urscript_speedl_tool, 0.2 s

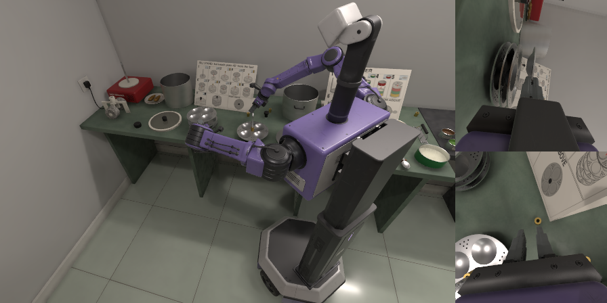R 106 796 1204, -44 86 27, 46 -4 89, 24. L -209 783 1074, -34 2 94, 0 -100 2, 3. Base. Camera 871, -4 69 72, 100 6 0

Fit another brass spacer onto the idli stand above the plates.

speedl(in_tool([0.060, 0.045, 0.073, -0.24, 0.00, 0.63]), a=5) # right
rq_move(190) # right
speedl(in_tool([-0.003, 0.005, -0.002, 0.00, 0.00, 0.00]), a=5) # left
rq_move(255) # left
set_base([0.000, 0.000, 0.00])
